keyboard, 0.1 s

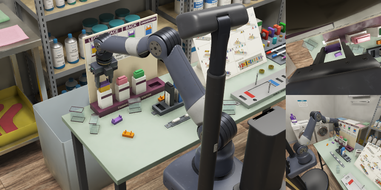R -193 1087 1590, -9 98 15, 83 -1 56, 54. Base. Camera 1245, -1 59 81, 100 2 0

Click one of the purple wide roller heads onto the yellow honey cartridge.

> z7
